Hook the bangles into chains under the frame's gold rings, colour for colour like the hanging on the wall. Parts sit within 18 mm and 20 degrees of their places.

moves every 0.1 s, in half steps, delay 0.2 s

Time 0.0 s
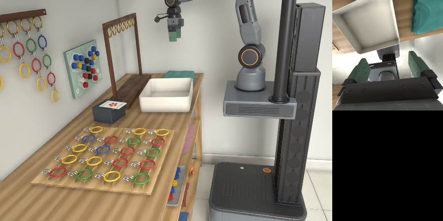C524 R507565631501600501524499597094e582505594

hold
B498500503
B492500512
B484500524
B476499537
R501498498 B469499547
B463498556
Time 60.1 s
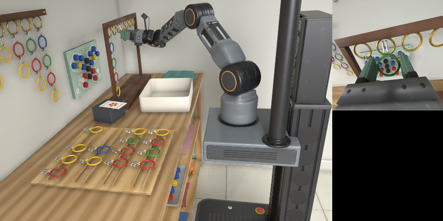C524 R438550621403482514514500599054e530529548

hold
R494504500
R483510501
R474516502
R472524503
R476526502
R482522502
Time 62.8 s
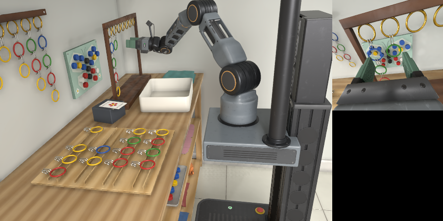C524 R448561611401492512512502599067e536522542

R511520387489490469500
R494520386490490467500
R483518389489492465500
R475518388491492465500
R470518390492492468500
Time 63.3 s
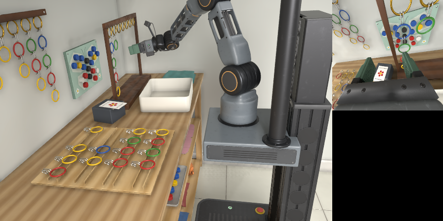C524 R449567578404526504507510599067e543509523

R466518394491494470500
R466518395493494470500
R463520399495494471500
R460526400494494473500
R457530401496494475500
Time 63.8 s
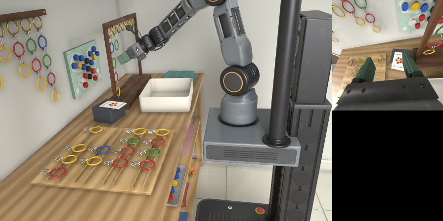C524 R441572552414551497505514599067e545506511

R459532402496494475500
R459534402495494477500
R459536402496494480500
R462536401498494480500
R466536402498494482500
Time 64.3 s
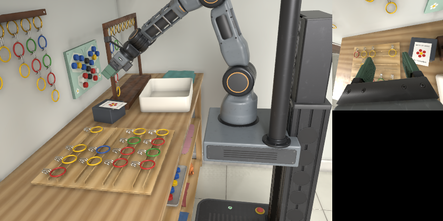C524 R429581524428569491503516599067e537508507

R466536402498496482500
R463538403499496483500
R458542406499496483500
R457544409499498483500
R457548409501500484500
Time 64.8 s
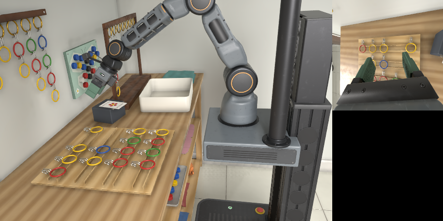C524 R418593495443581488502516599067e524513501

R459550410503502486500
R460552413504506489500
R461554415506506489500
R464556414509508492500
R468558415510510497500
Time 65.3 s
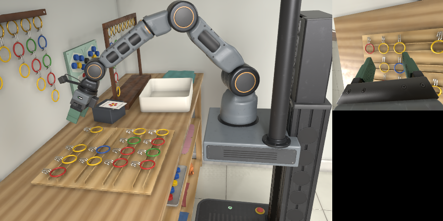C524 R407607471453588495508510599067e507526490

R469562416509510499500
R472564421510510501500
R476562433509510505500
R479556449506510506500
R484544471503506503500
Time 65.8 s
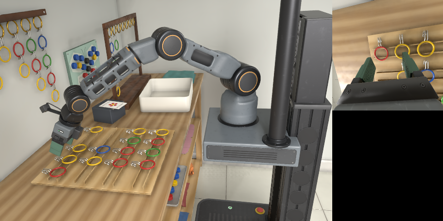C524 R399624450452587508518501598067e497546475

R490532486
R495514496
R498504499
hold
hold
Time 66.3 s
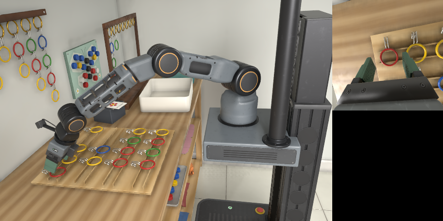C524 R397630447451587510520500598067e494554472

hold
R493514502
R488528504
R485534506
R486528504500500500495
R490522503
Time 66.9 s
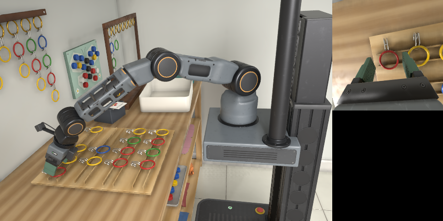C524 R395635448451587510520500598067e492559472

R493516502
R496508501
hold
R500500500499500502495
hold
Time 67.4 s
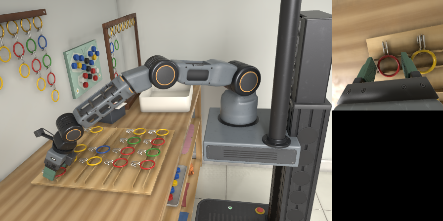C524 R393639448451587510520500598062e491564472

R500500500500500500495
hold
R500500500500500500495
hold
hold
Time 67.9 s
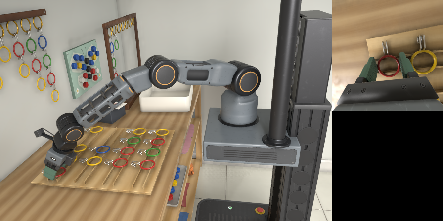C524 R393639448451587510520500598055e491563472

R501478503
R504452508501500498500
R516434529499498491500
R530434555494496485500
R540442575492494480500
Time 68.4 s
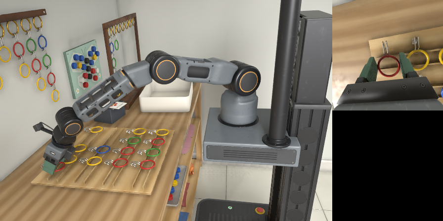C524 R395628452454589508519500598054e492556474

R546456588491494478500
R549464593489496477500
R550468595484496480500
R550468595480496483500
R548470594479496487500
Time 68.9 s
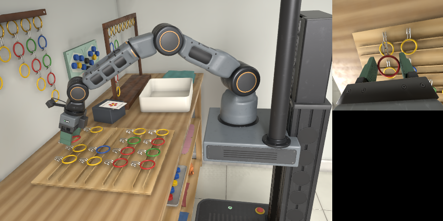C524 R407618474470595497515508599054e499537488

R546470594475496492500
R544470595473496497500
R542470594472498501500
R540470594473500506500
R537470595472502514500
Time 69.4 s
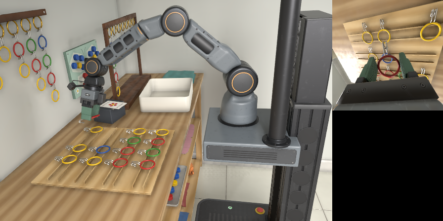C524 R419609499476593473512530595054e507526505

R537468595475502519500
R534468594477504524500
R529468594480506529500
R526470591483508532500
R525470589487510533500
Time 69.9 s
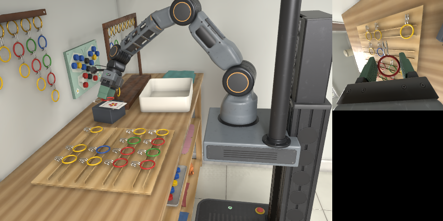C524 R429600525458578453506554584054e518520519

R522472585491512533500
R520472585497512535500
R519472582500514536500
R517474580503514535500
R517474580506516534500
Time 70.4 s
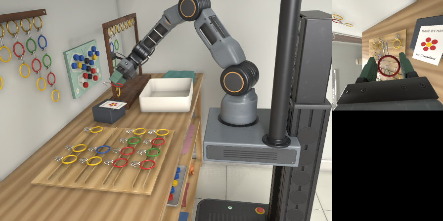C524 R436591551428553455494560580054e526518528

R515476579508516532500
R516476577511516531500
R516476577513518530500
R516474577516520529500
R514474577516520529500
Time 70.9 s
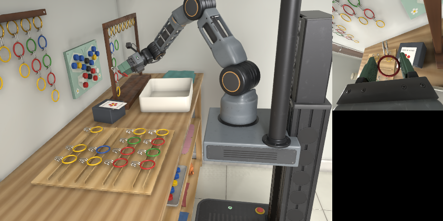C524 R440585571411533470490551586054e531519535

R512476576518520527500
R512478576521520526500
R512476576521520524500
R510476577522520522500
R507476578525520521500
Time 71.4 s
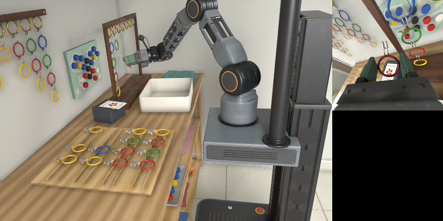C524 R443578592401512492496533594054e533522541

R503476577525520521500
R500476576525518521500
R494476574525518519500
R485480563524514517500
R478486547520510515500
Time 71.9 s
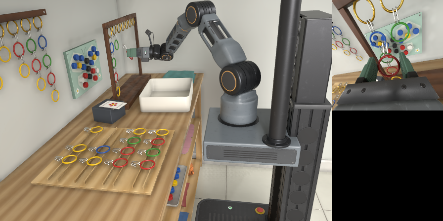C524 R443571615401490511510508599054e531529548

R473492531513506511500
R474496514507502504500
R485498506
hold
hold
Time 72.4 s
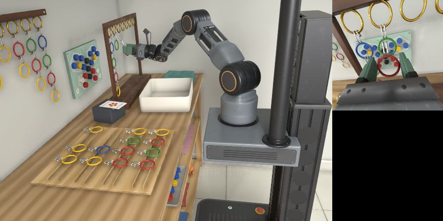C524 R438569621402483513513500599054e527536553

hold
hold
R487508500
R476516502500502500500
R471522505
R473524506
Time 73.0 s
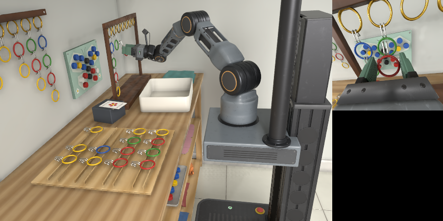C524 R434572621402483514514500599054e526538553

R480524504
R487522502
R496520501
R501518498500500500513
R503514499
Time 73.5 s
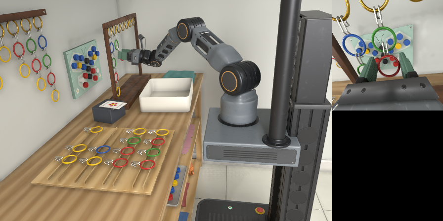C524 R431578622403483514514500599054e522544555

R502508501
R502504501
hold
hold
hold
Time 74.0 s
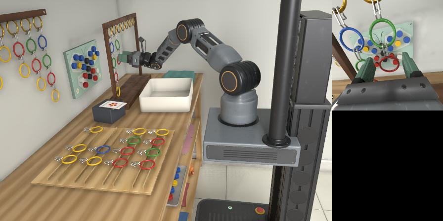C524 R431579622403482514514500599067e522545555

hold
hold
hold
R525500496
R550500489499500497500
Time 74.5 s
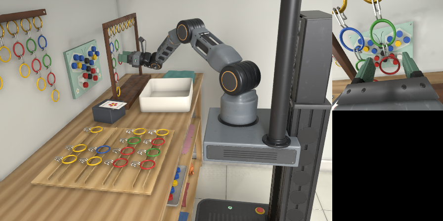C524 R431579622403483514514500599067e522545555

R574498474497498490500
R584500457496494482500
R576502439493492472500
R557504424488492466500
R537508415487490464500
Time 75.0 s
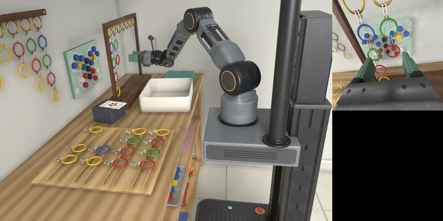C524 R451580611401499511511503599067e533529550

R524508411487488464500
R507508410489490463500
R495508408489490463500
R486508404489490463500
R480508404489492463500
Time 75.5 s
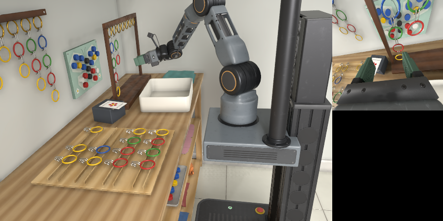C524 R454582586406533501505511599067e540514533

R473508400491492463500
R469510399493492464500
R467516398493492464500
R465522397493492464500
R463524399493492466500
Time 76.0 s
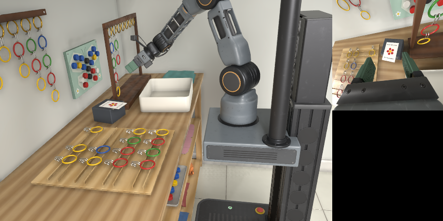C524 R447585561421561492503517599067e540509518

R463526397493492466500
R466528395494492466500
R468526394497492465500
R470524397497494465500
R470526397498496463500
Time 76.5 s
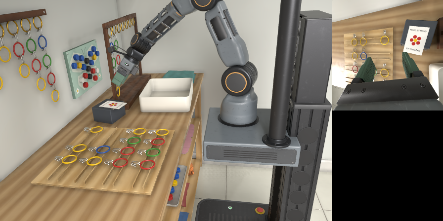C524 R438592533446583484502520598067e533510512

R466528400498498463500
R462530401498498463500
R461532402498500461500
R463536405498504461500
R466540406500504462500
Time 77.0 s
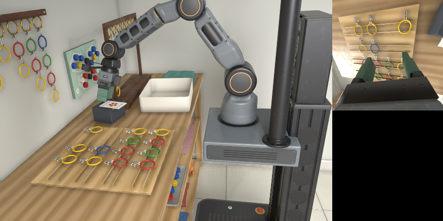C524 R428600505479596483507519598067e516519505

R471544406502504463500
R480550404504504463500
R490554406503504465500
R502558408505502466500
R511562413507502467500
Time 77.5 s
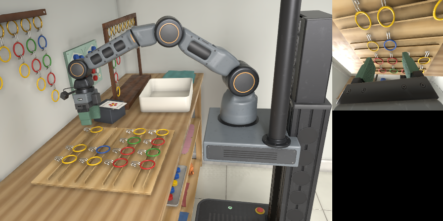C524 R422613479513598486518511598067e496540493

R516562427507502473500
R518556447507502479500
R513542467504500487500
R508532484500500494500
R504516495
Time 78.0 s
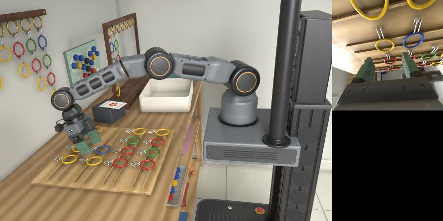C524 R425628462536593493520500598067e488562483

hold
hold
hold
hold
R504514501
R508528501
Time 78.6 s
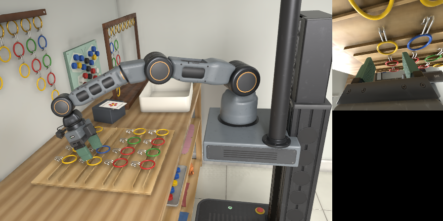C524 R426630461537593492521500598067e488563483

R510532501
R508530501500500500495
R506522500
R504516501
R502508501
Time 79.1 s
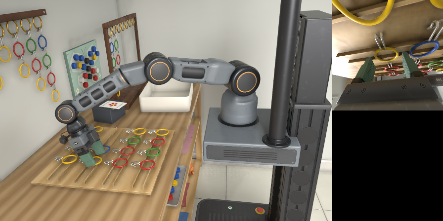C524 R428638461537593492521500598067e488563483

hold
hold
R500500500500500500495
hold
R500500500500500500495
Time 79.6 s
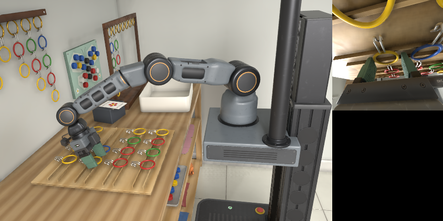C524 R428639461537593492521500598057e488564483

hold
R500500500500500500495
hold
hold
R501476503499498502500
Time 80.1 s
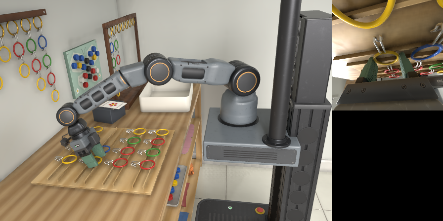C524 R428639461537593492521500598054e488564483

R502452507497498503500
R506436532490500503500
R510436558484502503500
R514446583482504504500
R518462597481506506500
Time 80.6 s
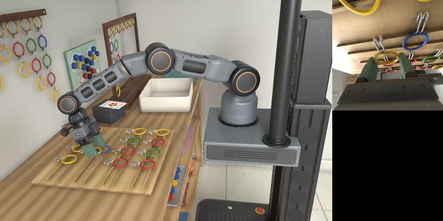C524 R429627468534593486520508598054e491551488

R518472601480508508500
R518474601482508511500
R516476603482508515500
R515478604483508518500
R515480604486508523500
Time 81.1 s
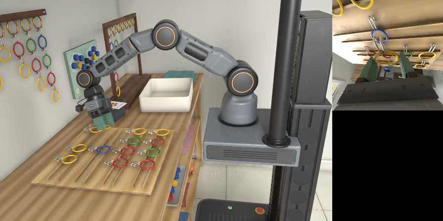C524 R434619495523591466525528593054e498536505

R513480604487510525500
R513478604491510527500
R515478606495510528500
R515480606498510531500
R512480608502510532500
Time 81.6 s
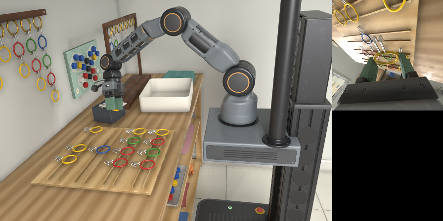C524 R439612527495589455523545586054e509528520

R512478608506510532500
R514480608508510532500
R514480608512508532500
R513480610517508531500
R513478610519510530500
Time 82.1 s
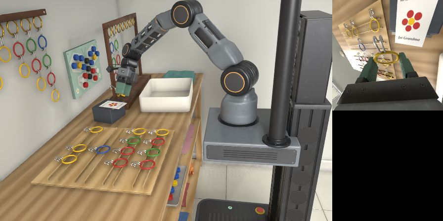C524 R442607557464586463516545588054e519524530

R515478611521510526500
R515478613523508525500
R513480612526508524500
R513480612526508522500
R508478613529508520500
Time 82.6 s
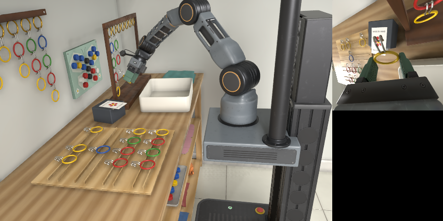C524 R446601588441579484514529595054e526524538

R501478614530508518500
R494478610530506517500
R481482593528502516500
R467486571525500513500
R464492545516500508500
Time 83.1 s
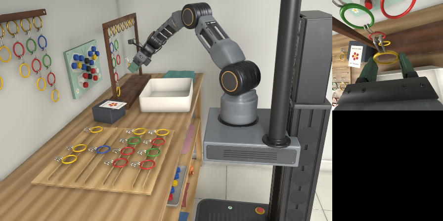C524 R445595614429571505515508599054e527531547

R470496521509498505500
R482500504
hold
hold
hold
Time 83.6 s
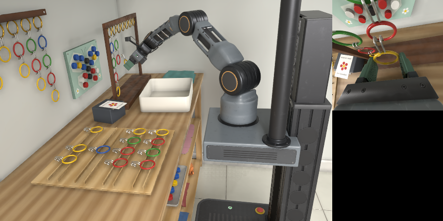C524 R439595620426567510514500599054e524536550

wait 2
R489514502
R477526507
R470532507
R473528504
R480524504
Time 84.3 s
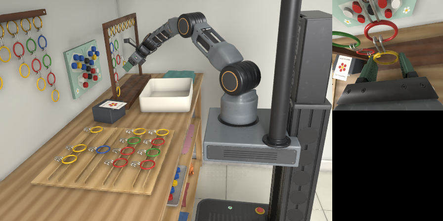C524 R436598621426567510513500599054e522541552

R486520504
R496518501
R501518498500502500513
R503514499
R502508501
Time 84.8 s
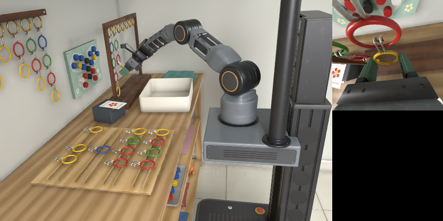C524 R432605622426567510514500599054e519545554

hold
hold
hold
hold
hold
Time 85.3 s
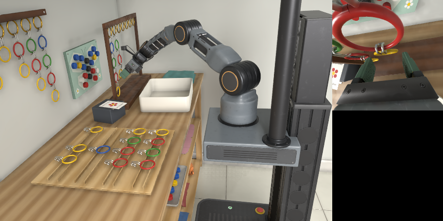C524 R432606622426567511514500599067e519545554

hold
hold
R521500494498500499500
R544502488495502496500
R558502471489508488500
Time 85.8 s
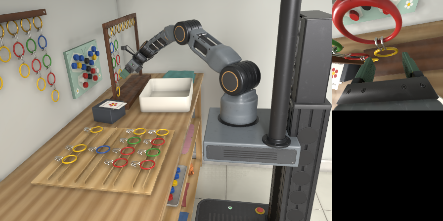C524 R433606622426567510514500599067e520544553

R561506451483514482500
R547508423481514477500
R531510401479510474500
R519512393482508473500
R516512391486510474500
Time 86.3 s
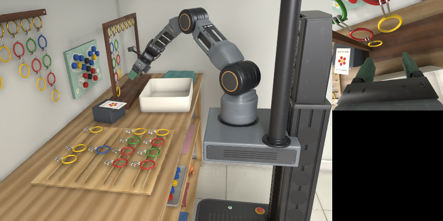C524 R447608608438578507524510596067e525529544

R512512390489510475500
R510510389492508474500
R507510391496506475500
R507510393499506478500
R507510393503506480500
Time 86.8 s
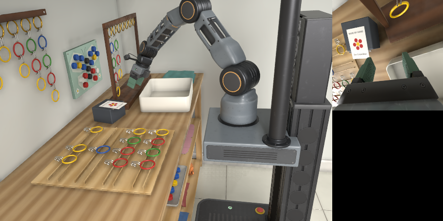C524 R451611576461592504537512592067e526519529

R506510394504506482500
R506510394507504485500
R506510396508502488500
R506508396509500492500
R506508396510498495500
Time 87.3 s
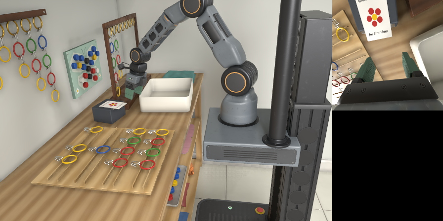C524 R452614550475596510542502591067e526514515

R504508394511498499500
R504508396512496502500
R504508396509494505500
R502508395506492506500
R502508395505492510500
